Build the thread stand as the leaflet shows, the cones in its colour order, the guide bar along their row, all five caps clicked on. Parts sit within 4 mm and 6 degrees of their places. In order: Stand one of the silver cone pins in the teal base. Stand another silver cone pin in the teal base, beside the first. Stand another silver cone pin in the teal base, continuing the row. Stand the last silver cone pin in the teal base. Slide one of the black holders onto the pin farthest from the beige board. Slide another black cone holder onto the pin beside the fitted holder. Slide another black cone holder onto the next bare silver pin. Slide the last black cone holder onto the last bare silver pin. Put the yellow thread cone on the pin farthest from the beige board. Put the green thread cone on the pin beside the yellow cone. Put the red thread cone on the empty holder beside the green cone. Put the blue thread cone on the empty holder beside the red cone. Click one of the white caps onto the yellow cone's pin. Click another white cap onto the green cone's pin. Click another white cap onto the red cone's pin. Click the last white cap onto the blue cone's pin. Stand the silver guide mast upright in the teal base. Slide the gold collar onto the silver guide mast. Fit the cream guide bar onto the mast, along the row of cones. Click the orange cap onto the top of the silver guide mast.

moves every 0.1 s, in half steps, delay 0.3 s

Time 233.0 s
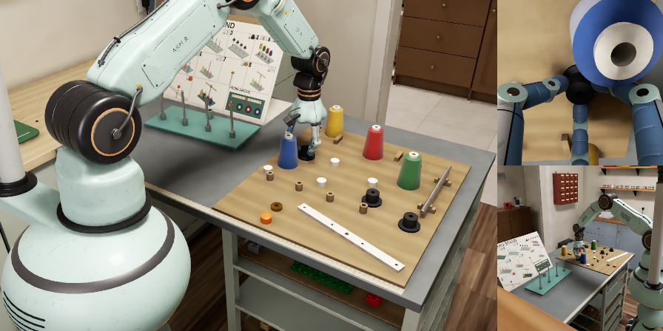C531 R539663542500600500465500594028t500478646i519511647m481511646e494544494

Rt500511494i483490490m517490491
Ri485491491m515491492
R500496500
R500472500
R495442503i487491493
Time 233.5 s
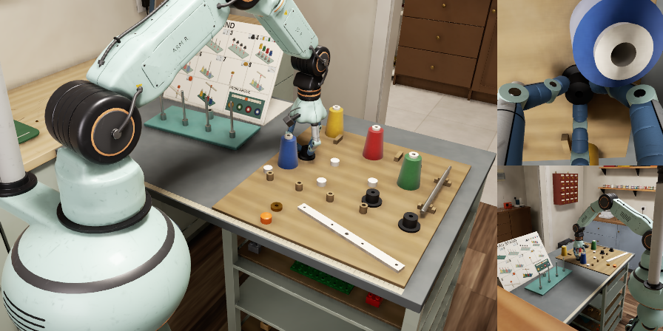C531 R539663541500600500465500594024t500479646i516510646m483510646e494544494

R472420514
R446412528
R427416540
R415428546
R410442549
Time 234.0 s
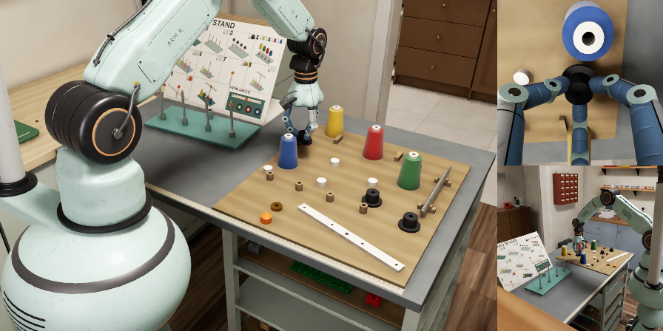C531 R535650544500600500465500594024t500479646i516510646m483510646e490537492

R404446551
R401454553500498502500
R399460554
R398464556
R396468556
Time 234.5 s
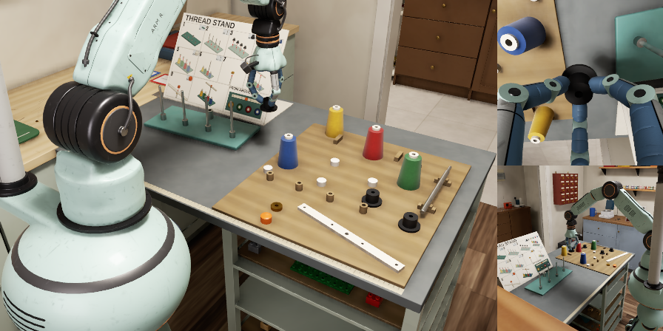C531 R510631557501600500465501594024t500479646i516510646m483510646e474525492

R398472556
R394476557502498500500
R394480555
R394484557
R394490557t500512495i488490493
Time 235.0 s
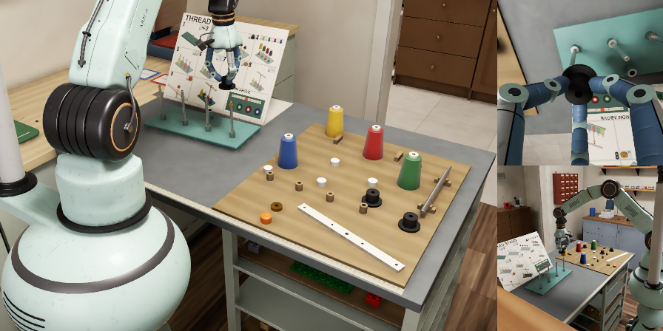C531 R482622572501600499464501593024t500479646i516510646m483510646e460523496

R392496559
R394506557
R396518556
R404538551
R418556544
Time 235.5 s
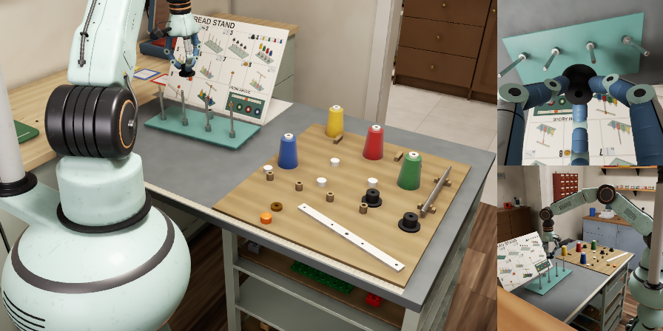C531 R452619587501600500464501593024t500479646i517509646m483510646e447529504

R448566527
R479560509
R498536501
R502512500
hold
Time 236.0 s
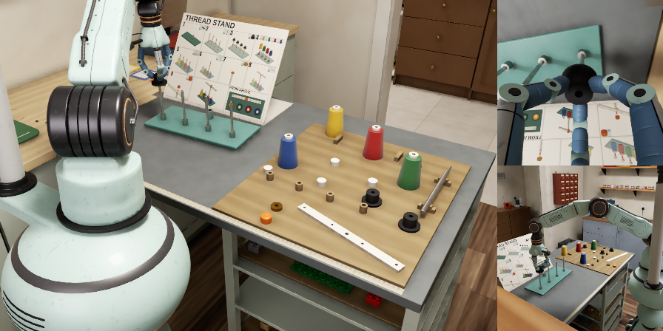C531 R431632598501600499463501593024t500479646i517509646m483510646e436544515

hold
R500500500
R500504502
R500506502499500498500i487491493m513491493
R500506502
R500506502500500498500
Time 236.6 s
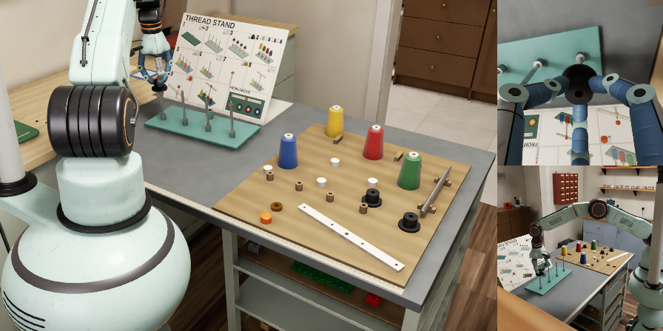C531 R431636598500600500463500593024t500479646i517509646m483510646e436546516

R500506500
R500506498
R500506500
R500506500
R500508500
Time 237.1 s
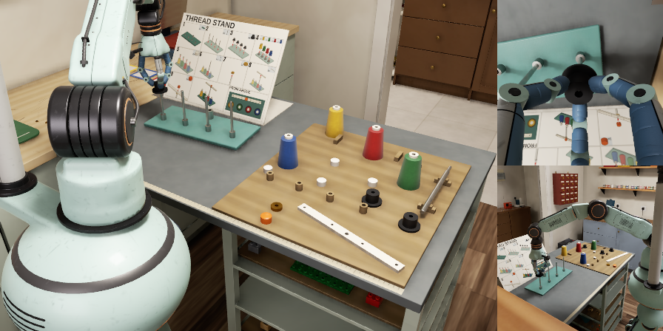C531 R431637599502600500463501593024t500479646i517509646m483509646e435548517

R500506500
hold
hold
R500520498
R500540498
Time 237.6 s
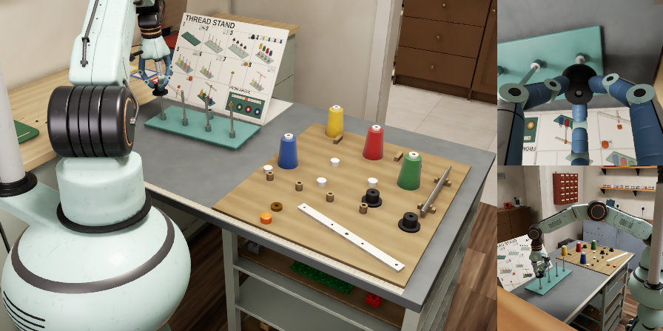C531 R431639599502600500463501593024t500479646i517509646m483509646e435548517

R500556500
R500562500
R500554500500500500500
R500540500
R500522500m513490493
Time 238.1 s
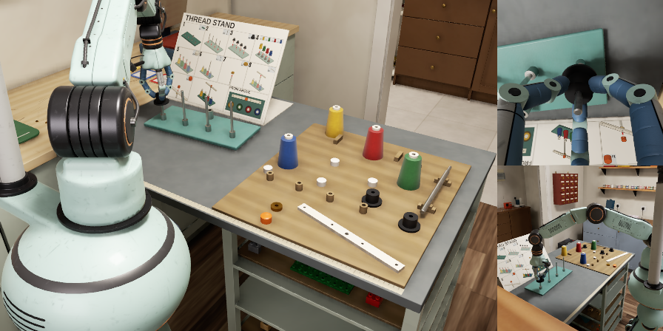C531 R431648599502600499464501593024t500479646i517509646m483509646e435552519

hold
hold
hold
R500500500
R500504502500500502500
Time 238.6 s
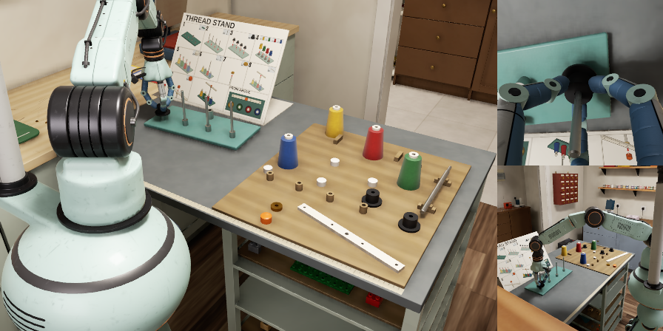C531 R431656599502600499464501593024t500479646i517509646m483509646e435557521

R500506502498500501500
R502506500498500501500
R500506500
R500504502
R498502501
R498502500
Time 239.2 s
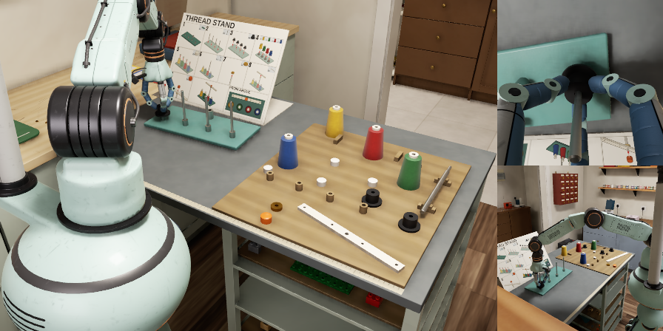C531 R431657599501600498463502593024t500479646i517509646m483509646e435558521

R499502498t500513494i488490494m513491493
R500502498
R502502499
Rt500509496i493493496m508494496
R502502500
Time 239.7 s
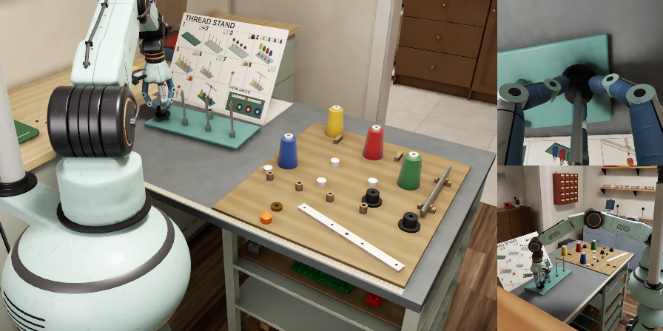C531 R431658599501600498463502593024t500479646i517509646m483509646e435559521

R500502502
Rm507493496
R500504500
R500506500
R500508500
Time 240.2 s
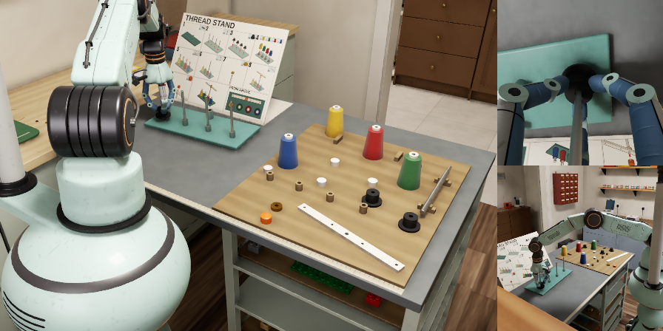C531 R431658599501600498463502593025t500478646i518509646m483509646e435559521

R500506500
R500506498
R500508500
R500508500
R500506500
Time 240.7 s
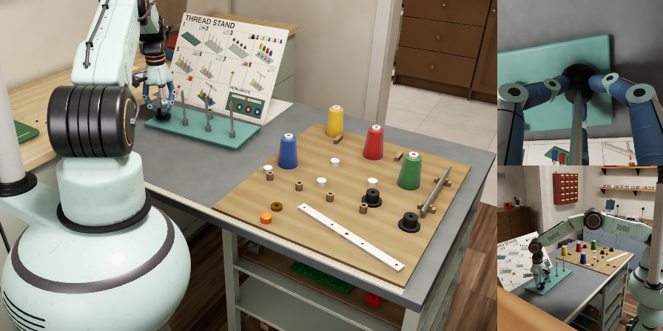C531 R431660599501600498463502593025t500478646i518509646m483509646e435560522

hold
hold
Ri492494496
Rt500505498i496497498m503497498
R500498500t500499500i501500500m499500500
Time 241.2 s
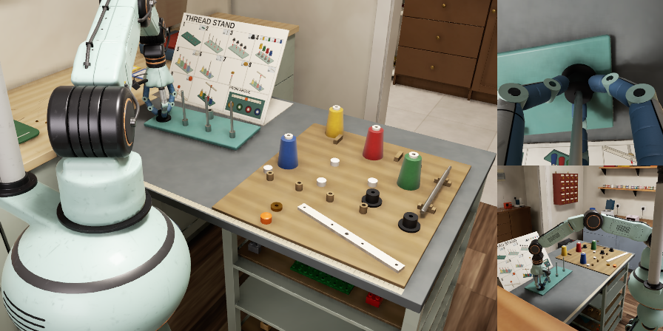C531 R431661599501600498463502593025t500478646i518509646m483509646e435561522

R500496500t500498500i502501500m498501500
R500492500t500496500i504502500m497502500
R500468500t500490500i510506500m491505500
R500438500t500492500i509506500m492505500
R500406498i506504500
R508392494i502502500
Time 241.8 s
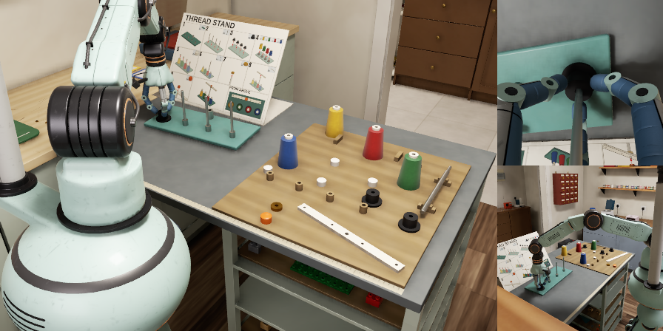C531 R431660599501600498463502593032t500475646i521510646m480511646e435561522

R533404475
R561432453m499501501
R581454437
R593472428
R596484424
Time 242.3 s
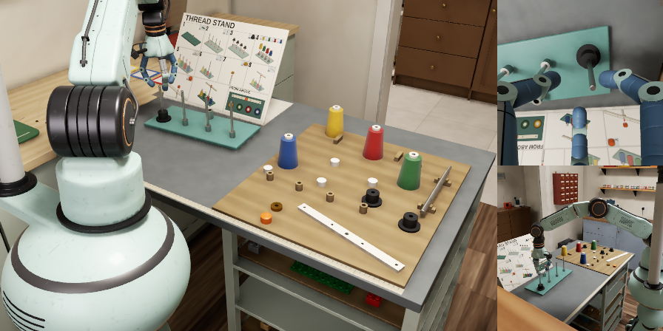C531 R436635595501600499463502593048t500468646i528516647m473515646e437545516

R599490421
R601496421
R601500421
R599504423
R599506423500502500500
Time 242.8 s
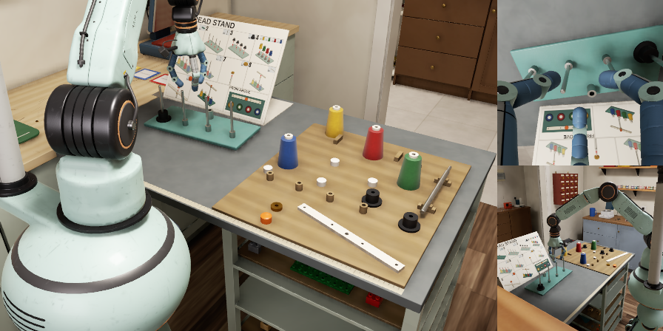C531 R462629575500600499463501593049t500468646i528516647m472516647e449526502

R599508423
R599512423
R599514423
R596514424
R598514425
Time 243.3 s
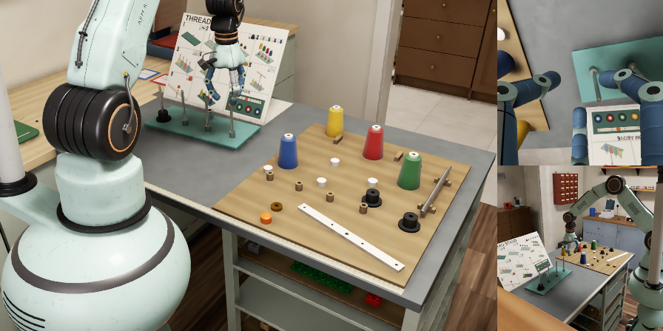C531 R490631553500600499464500593049t500468646i528516647m472516647e462518490

R599516423
R597520422
R596522424
R596522424
R596524424
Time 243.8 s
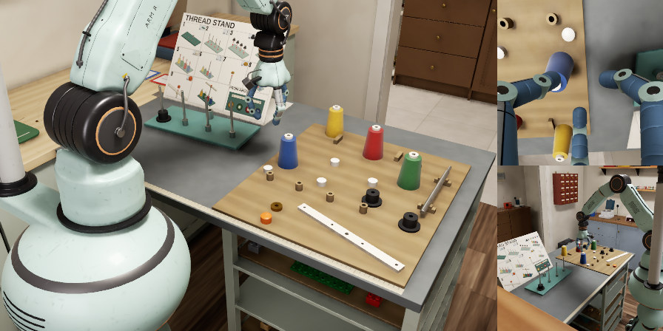C531 R517635532500600500464500593049t500468646i528516647m472516647e474516481

R598526425500502498500
R598528425
R594530426
R596532426
R593536428
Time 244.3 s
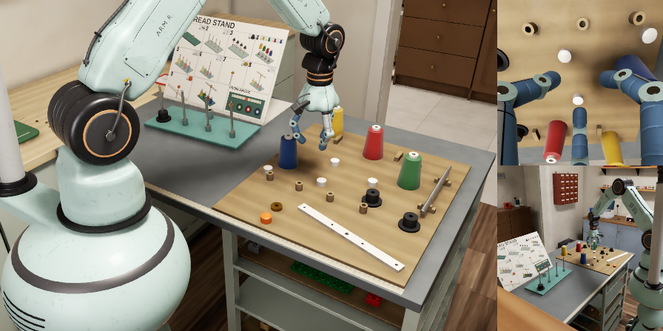C531 R544642511499600500465500594049t500468646i528516647m472516647e489521474

R588542431
R568544446
R548542464
R523524483
hold
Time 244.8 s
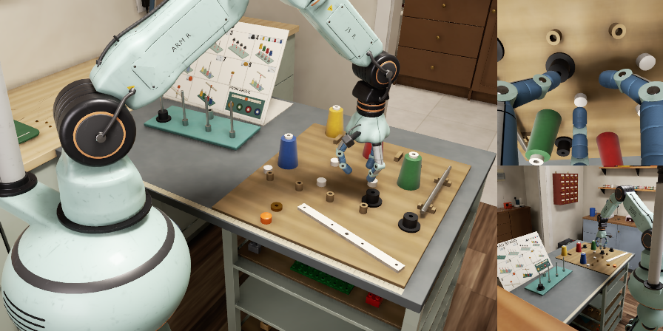C531 R569652491499600500465500594049t500468646i528516647m472516647e506533466

R500500502
R500500502
R500502500t500504501i496498500m505498500
R500516500
R500532500t500504500i496498500m505497500
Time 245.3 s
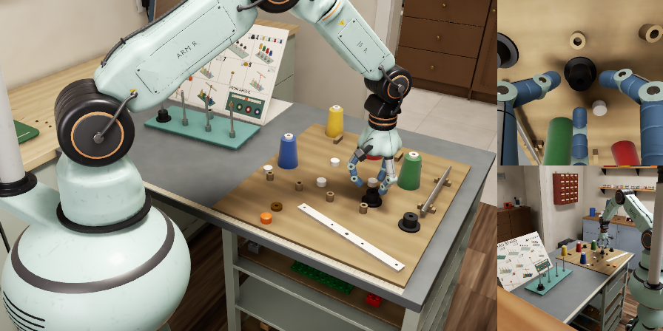C531 R573656488500600500465500594049t500468646i528516647m472516647e511538465

R500532502t500506500i496498500m505497500
R500524502t500506500i496498500m505497500
R500512500t500505500i496498500m505497500
Rt500506500i496498500m505497500
Rt500506500i496498500m505497500
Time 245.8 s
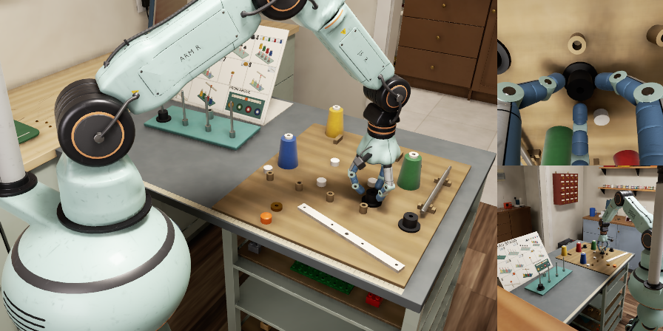C531 R573662488500600500465500594036t500474647i523513647m478513647e512541465

Rt500503500i496497500m503498500
Rt500503498i495497498m506497497
R500502500t500508495i489494494m512493493
Rt500513494i484491491m517490490
Rt500513494i484491491
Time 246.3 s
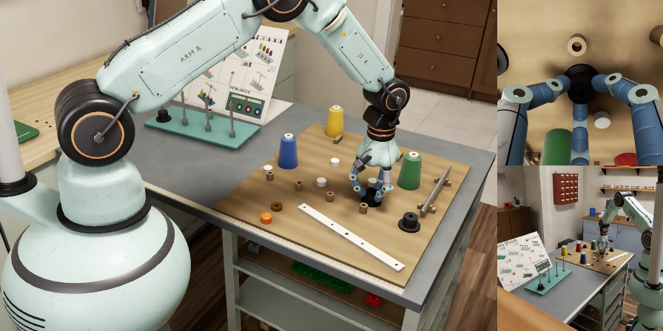C531 R573663488500600500465500594026t500479648i519511647m482510648e513542466

hold
Rm517492491
R498494501
R492472506
R482448514
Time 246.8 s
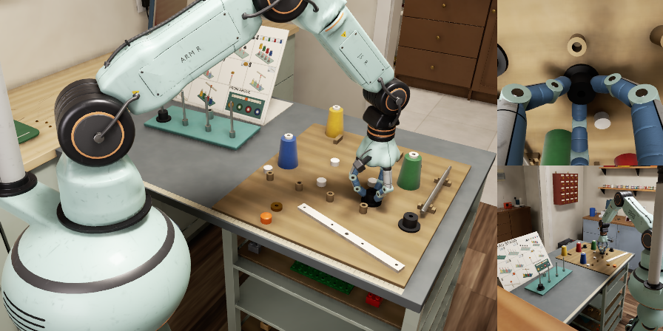C531 R574663488500600500465500594024t500481646i518511646m483509646e513543466

R459432533
R436430555
R420438567
R413450572
R411458573
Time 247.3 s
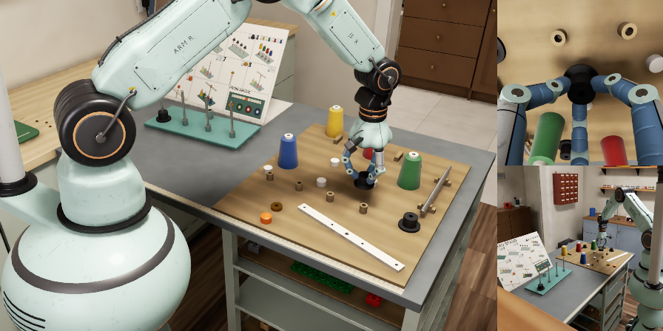C531 R565649495501600500465500594024t500481646i518511646m483509646e504531468

R408462575
R406466576501498502500
R405470578
R408474577i485490492m517493492
R405478578
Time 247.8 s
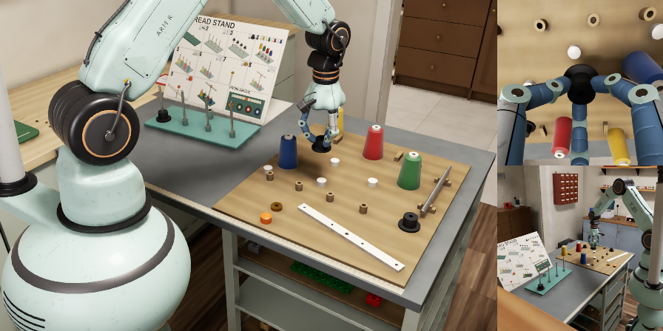C531 R542638514501600500465500594024t500481646i518511646m483509646e490521473

R405480578
R405480578
R407482579
R407484579
R405486578500498502500
